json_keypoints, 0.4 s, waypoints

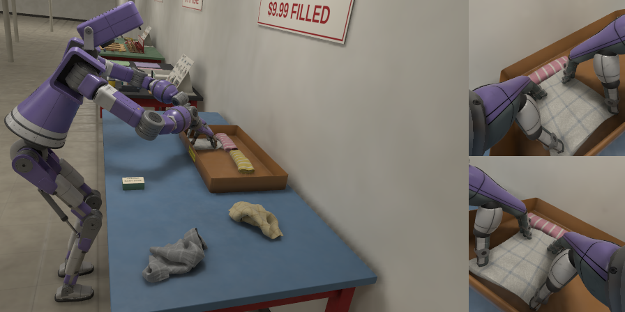R 624 -39 22, 0 22 -98, 99 12 2, 96, tips 15 -12 123, 21 106 124, 4 108 125, -13 107 121. L 628 58 23, -2 -22 -97, -99 17 -2, 96, tips 15 11 122, 21 -102 126, 4 -103 125, -13 -106 121. Base. Camera 116 -1740 694, 35 86 -37, 94 -33 12
{"right": {"points": [624.5, -65.2, 138.7, 566.6, -45.8, 20.2, 681.7, -31.7, 23.0], "thumb": [14.9, -12.2, 123.0], "index": [21.4, 106.0, 124.1], "middle": [4.2, 107.9, 125.3], "ring": [-12.9, 107.1, 121.4]}, "left": {"points": [630.9, 84.8, 140.3, 571.1, 67.6, 22.4, 685.5, 48.3, 24.3], "thumb": [15.2, 11.2, 121.6], "index": [21.2, -101.8, 125.5], "middle": [3.6, -103.4, 125.3], "ring": [-12.7, -106.1, 121.4]}, "base": [0.0, 0.0, 0.000]}

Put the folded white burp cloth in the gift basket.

{"right": {"points": [624.9, -65.8, 150.5, 566.6, -46.3, 32.2, 681.6, -32.3, 34.6], "index": [21.3, 106.1, 124.1], "middle": [3.2, 106.9, 125.3], "ring": [-12.8, 107.0, 121.4]}, "left": {"points": [631.0, 85.6, 152.8, 571.1, 68.3, 35.0, 685.5, 49.1, 36.8], "thumb": [12.6, 11.8, 122.7], "index": [21.2, -106.1, 123.8], "middle": [3.7, -106.9, 125.7], "ring": [-12.7, -106.1, 121.3]}, "base": [-0.2, -0.1, 0.000]}
